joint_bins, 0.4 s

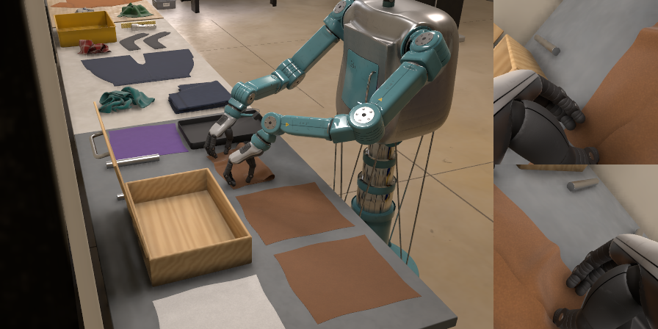R joints 45 11 -43 70 18 -61 25, 599 -101 865, 1 0 -100, 98 21 1, 29, tips 16 26 124, 21 70 125, 4 70 125. L joints 59 20 -72 72 29 -56 50, 595 103 865, 0 0 -100, -99 13 0, 33, tips 15 -23 124, 21 -70 125, 4 -72 125. Torso joints 371. Base. Camera 1080 1492 1736, -30 -82 -48, -94 34 0

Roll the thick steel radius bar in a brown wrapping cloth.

126 129 128 132 128 127 129 64 128 135 127 128 125 128 128 127 127 127 130 128 132 127 127 130 0 129 112 123 128 140 125 128 136 127 128 128 128 128
